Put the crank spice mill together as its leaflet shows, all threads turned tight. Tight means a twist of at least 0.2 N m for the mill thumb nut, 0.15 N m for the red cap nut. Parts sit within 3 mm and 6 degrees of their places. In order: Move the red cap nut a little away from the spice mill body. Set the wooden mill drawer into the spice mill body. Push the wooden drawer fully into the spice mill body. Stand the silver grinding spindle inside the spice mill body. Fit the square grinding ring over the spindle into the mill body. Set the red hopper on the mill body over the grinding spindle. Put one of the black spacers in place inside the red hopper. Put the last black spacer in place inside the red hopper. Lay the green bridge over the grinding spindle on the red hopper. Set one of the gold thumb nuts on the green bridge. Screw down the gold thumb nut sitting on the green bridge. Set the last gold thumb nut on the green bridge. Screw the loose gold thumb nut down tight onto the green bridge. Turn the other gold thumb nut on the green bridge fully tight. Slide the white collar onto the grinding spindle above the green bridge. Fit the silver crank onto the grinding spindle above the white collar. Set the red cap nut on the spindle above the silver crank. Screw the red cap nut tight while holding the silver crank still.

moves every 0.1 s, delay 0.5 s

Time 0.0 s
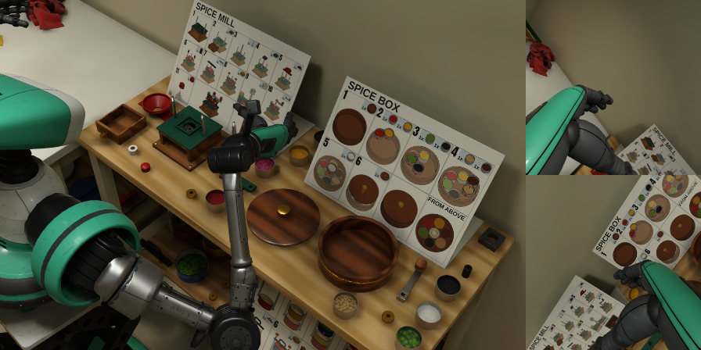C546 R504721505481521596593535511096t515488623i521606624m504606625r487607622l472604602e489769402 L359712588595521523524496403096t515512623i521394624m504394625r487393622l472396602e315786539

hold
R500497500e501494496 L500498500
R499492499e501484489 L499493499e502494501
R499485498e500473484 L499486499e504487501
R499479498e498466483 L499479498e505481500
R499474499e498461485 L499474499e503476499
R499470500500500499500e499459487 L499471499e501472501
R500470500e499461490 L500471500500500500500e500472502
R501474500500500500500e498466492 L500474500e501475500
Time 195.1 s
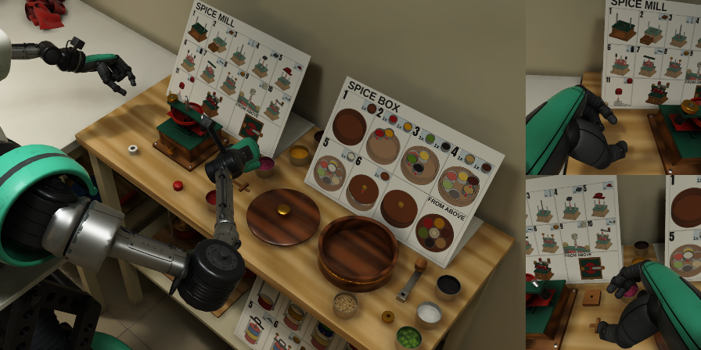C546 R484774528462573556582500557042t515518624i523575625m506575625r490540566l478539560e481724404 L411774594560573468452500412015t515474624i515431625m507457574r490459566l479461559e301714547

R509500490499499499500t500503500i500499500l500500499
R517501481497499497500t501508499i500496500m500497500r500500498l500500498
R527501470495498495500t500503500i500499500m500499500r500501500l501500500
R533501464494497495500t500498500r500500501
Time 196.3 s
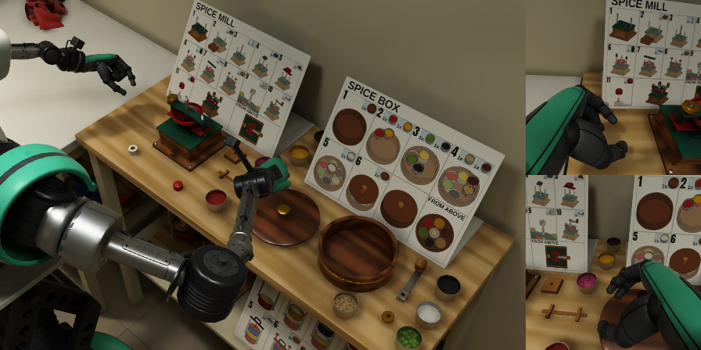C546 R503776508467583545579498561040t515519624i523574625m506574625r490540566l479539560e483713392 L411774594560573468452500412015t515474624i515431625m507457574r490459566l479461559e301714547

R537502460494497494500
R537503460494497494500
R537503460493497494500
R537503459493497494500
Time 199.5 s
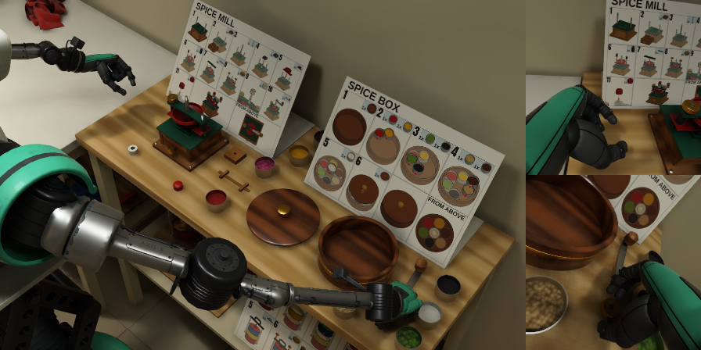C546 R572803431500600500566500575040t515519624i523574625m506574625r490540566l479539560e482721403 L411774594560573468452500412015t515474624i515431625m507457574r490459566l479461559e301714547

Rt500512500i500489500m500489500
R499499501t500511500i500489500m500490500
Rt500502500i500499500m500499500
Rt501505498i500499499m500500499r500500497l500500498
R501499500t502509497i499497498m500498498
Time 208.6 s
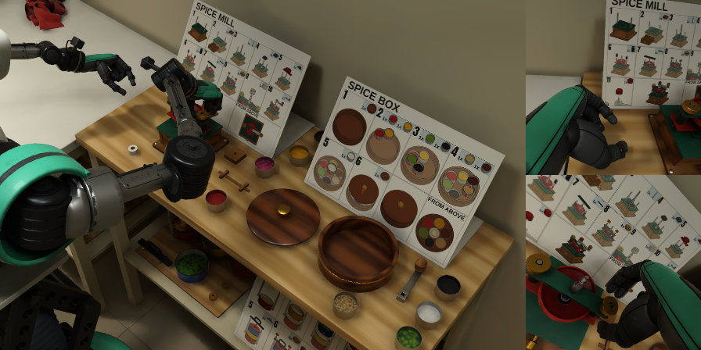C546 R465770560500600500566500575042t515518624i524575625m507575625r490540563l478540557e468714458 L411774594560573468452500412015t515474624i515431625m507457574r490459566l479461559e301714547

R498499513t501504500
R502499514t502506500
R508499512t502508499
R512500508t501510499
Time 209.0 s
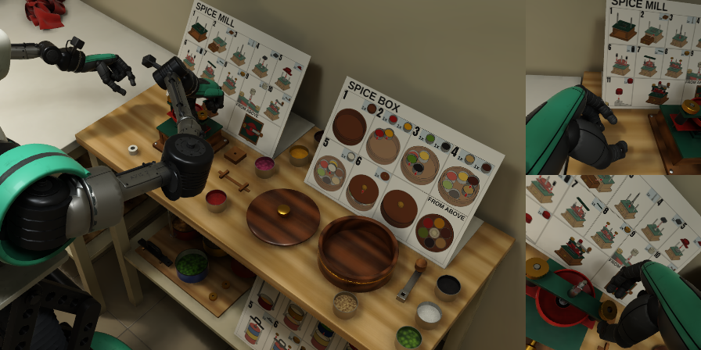C546 R466770562500600500566500575042t515518624i524575625m507575625r490540566l478540559e466714460 L411774594560573468452500412015t515474624i515431625m507457574r490459566l479461559e301714547

R516500502t499511499
R517500497t497509499
R516500491t494507499
R513500486t491503499
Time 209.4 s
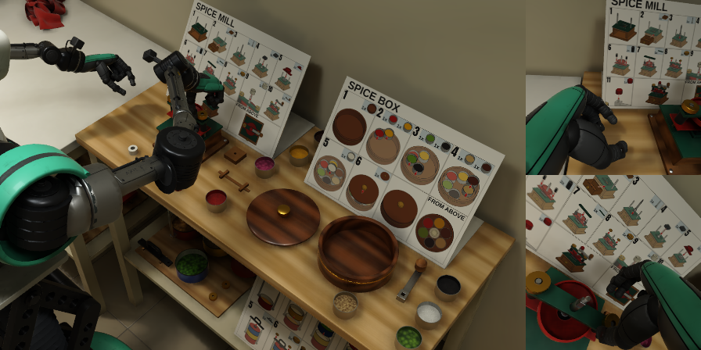C546 R465770567500600500566500575048t515512625i524575625m507575625r490540566l479539560e462713464 L411774594560573468452500412015t515474624i515431625m507457574r490459566l479461559e301714547

R506501484t490497500
R499502484t492492501
R492502487t495489501
R487500492t499489501
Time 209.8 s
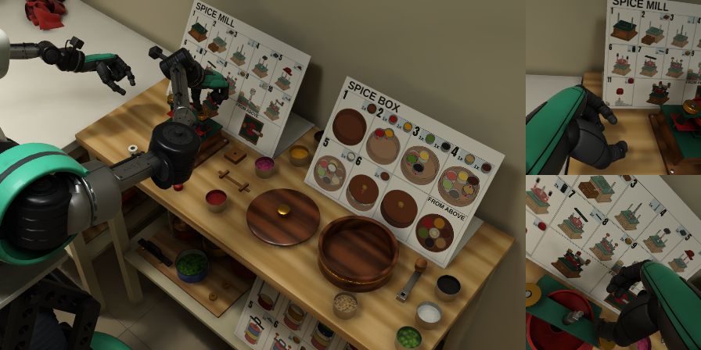C546 R470769569500600500566500575036t522524624i524575625m507576625r490540566l479539560e462712465 L410774594560573468452500412015t515474624i515431625m507457574r490459566l479461559e301714547

R486499498t501492501
R486500503t503494501
R489500508t504497501
R493500511t504500501
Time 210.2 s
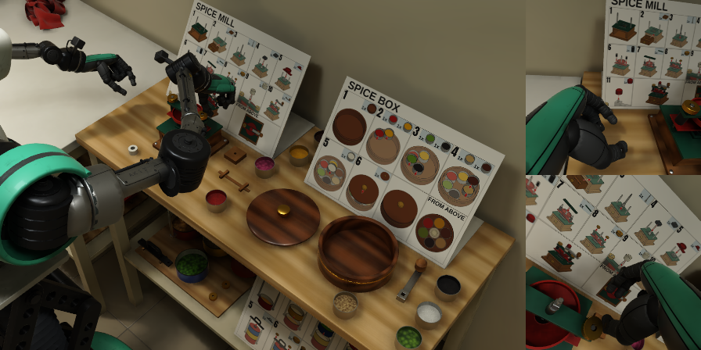C546 R472770563500600500566500575035t511525623i524575625m507576625r490540566l479539560e466714460 L411774594560573468452500412015t515474624i515431625m507457574r490459566l479461559e301714547

R498499513t504502501
R502499513t503504500
R508499511t503507500e493494509
R512500507t501507499
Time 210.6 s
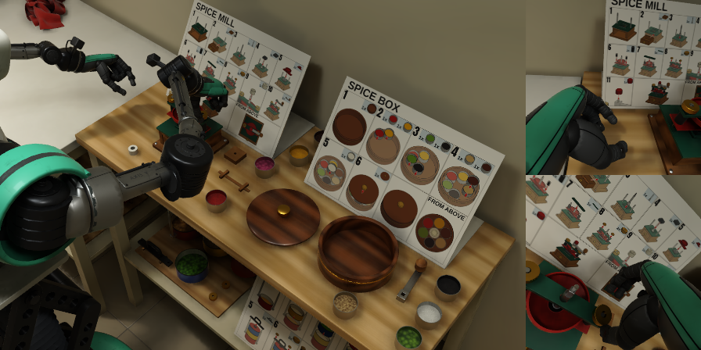C546 R467770563500600500566500575046t511515624i524575625m507576625r490540566l479539560e465714461 L411774594560573468452500412015t515474624i515431625m507457574r490459566l479461559e301714547

R515500502t500509499
R516500497t497509499
R515500491t494507499
R513501486t491506499
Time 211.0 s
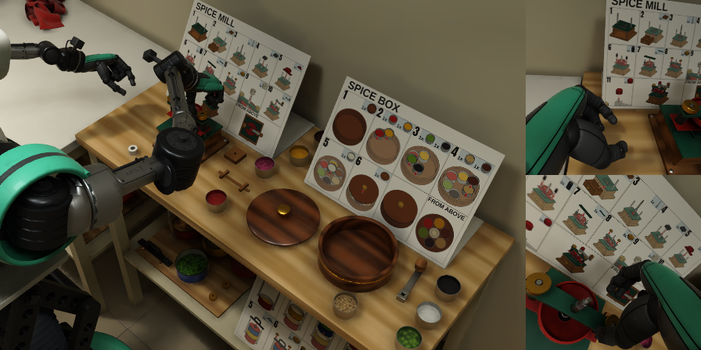C546 R465770567500600500566500575048t515512625i524575625m507576625r490540566l479539560e462714464 L411774594560573468452500412015t515474624i515431625m507457574r490459566l479461559e301714547

R508501483t488501500
R501502482t487494501
R493502485t490489501
R487502490t494487501
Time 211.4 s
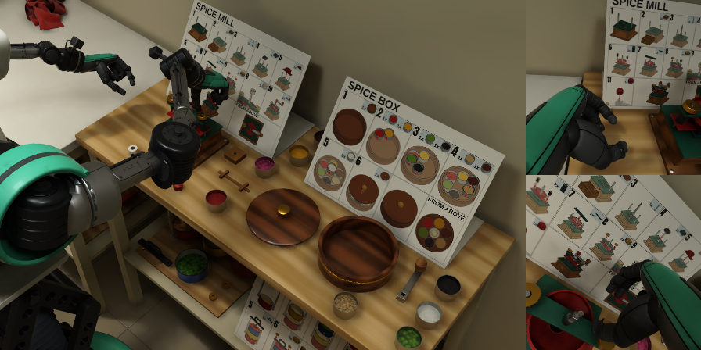C546 R469769569500600500566500575041t524519624i524575625m507576625r490540566l479539560e462712465 L410774594560573468452500412015t515474624i515431625m507457574r490459566l479461559e300714547

R485501497t498489501
R486500502t501493501
R491500503t505499501
Rt506502500
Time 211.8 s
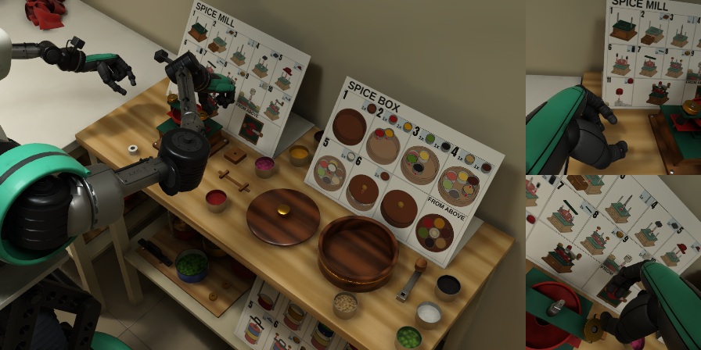C546 R472769564500600500567500575032t512529623i524575625m507576625r490540566l479539560e466713460 L411774594560573468452500412015t515474624i515431625m507457574r490459566l479461559e301714547

Rt505503500
Rt504504500
Rt504504500
R499499504t503505500
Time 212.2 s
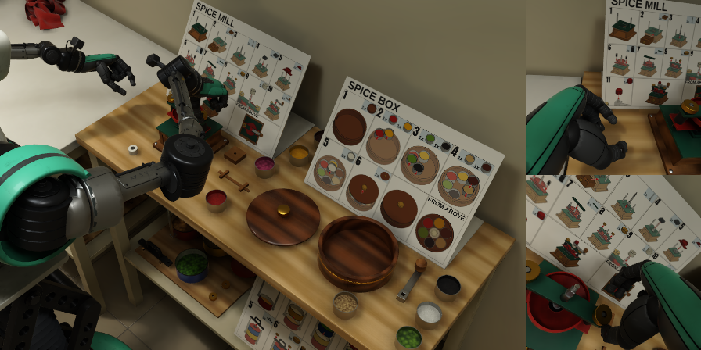C546 R467770563500600500566500575045t509515624i524575625m507576625r490540566l479539560e466714460 L411774594560573468452500412015t515474624i515431625m507457574r490459566l479461559e301714547

R497499508t503505500
R497498512
R501499514t503507499
R506499513t502508499
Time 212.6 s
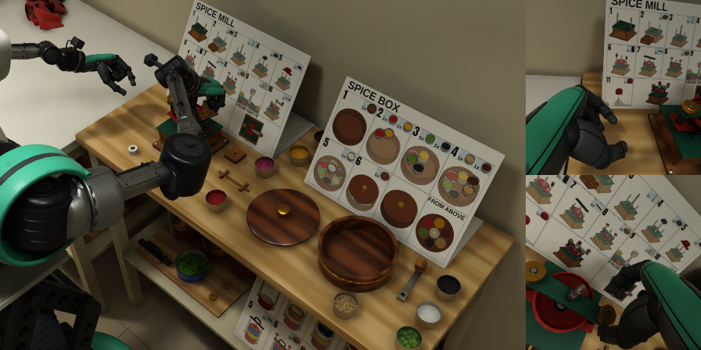C546 R466770563500600500566500575045t513515624i524575625m507576625r490540566l479539560e466714460 L411774594560573468452500412015t515474624i515431625m507457574r490459566l479461559e301714547

R511500510
R514500505t498508499
R516500500
R516500494t494505499
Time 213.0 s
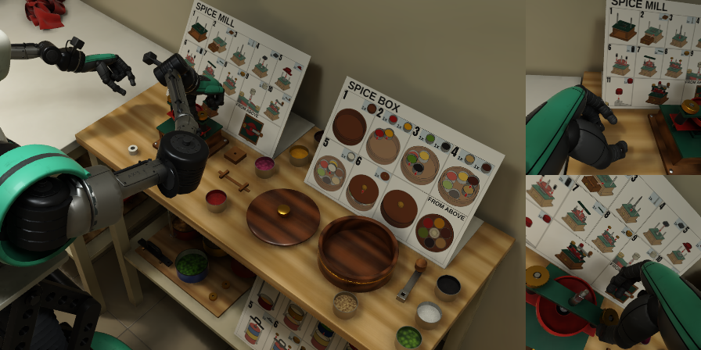C546 R465770566500600500566500575046t516514625i524575625m507576625r490540566l479539560e463714463 L411774594560573468452500412015t515474624i515431625m507457574r490459566l479461559e301714547

R514500488t493501500e512498490
R508501485t492497500
R502501484t492493501
R495502486t494491501
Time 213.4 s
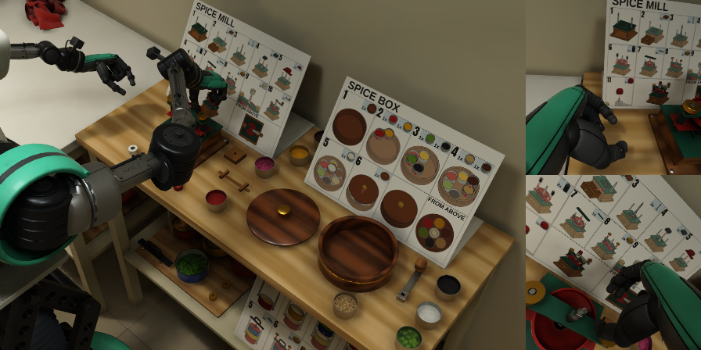C546 R468770569500600500566500575041t521519624i524575625m507576625r490540566l479539560e460713466 L410774594560573468452500412015t515474624i515431625m507457574r490459566l479461559e301714547

R490501490t497490502
R487500495t500492501
R485500500t502494501
R488500506t503497500
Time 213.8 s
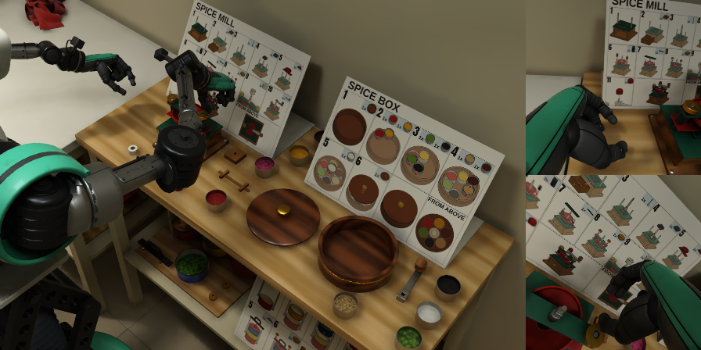C546 R473769567500600500566500575032t517528623i524575625m507576625r490540566l479539560e464712463 L411774594560573468452500412015t515474624i515431625m507457574r490459566l479461559e301714547

R490500510t504499500
R495499512t504501500
R500499513t504504500
R506499512t504506500
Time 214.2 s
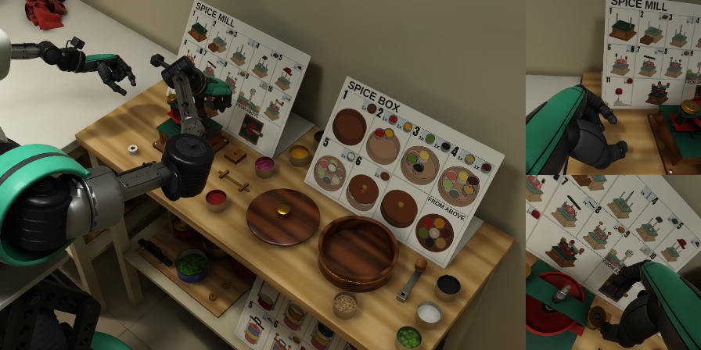C546 R470770562500600500566500575042t510518624i524575625m507576625r490540566l479539560e467714459 L411774594560573468452500412015t515474624i515431625m507457574r490459566l479461559e301714547

R510500510t502508500
R514500505t500509499
R516500500t498510499
R516500494t495509499
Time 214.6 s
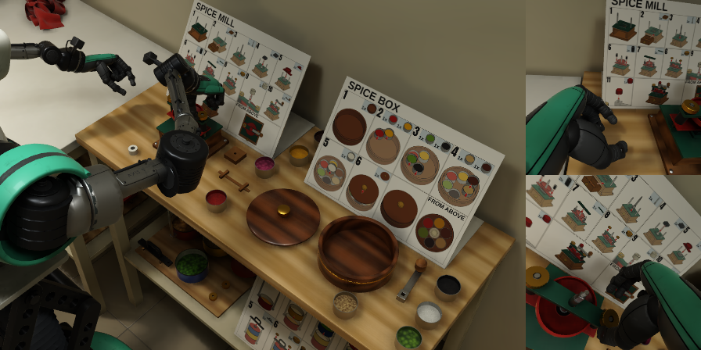C546 R466770566500600500566500575049t514511625i524575625m507576625r490540566l479539560e462714463 L411774594560573468452500412015t515474624i515431625m507457574r490459566l479461559e301714547

R515501488t492507499
R510501484t489502500
R503502483t489497500
R495502485t492492501e512500488
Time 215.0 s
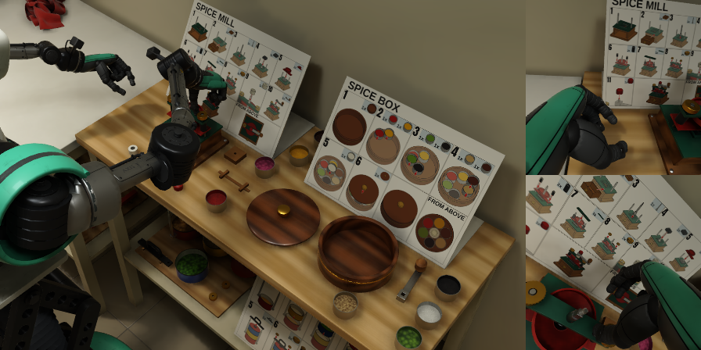C546 R468770569500600500566500575047t520514625i524575625m507576625r490540566l479539560e460713466 L410774594560573468452500412015t515474624i515431625m507457574r490459566l479461559e301714547

R490502488t495490501
R487499495t500492501
R486500500t502494501
R487500505t504496501
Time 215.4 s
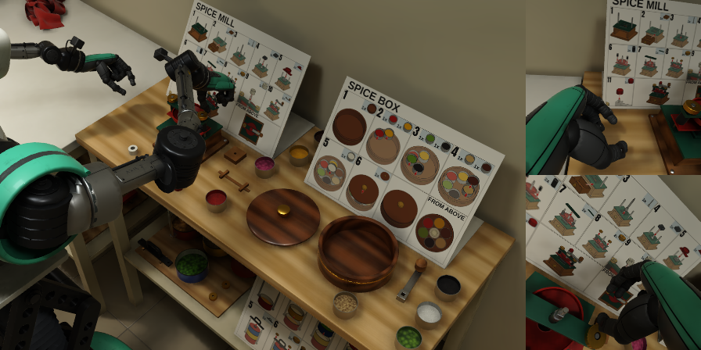C546 R472769567500600500567500575032t518528623i524575625m507576625r490540566l479539560e463713463 L411774594560573467452500412015t515474624i515431625m507457574r490459566l479461559e301714547

R490500509t505498501
R495499513t506501500
R500500514t505503500
R505500513t506506500
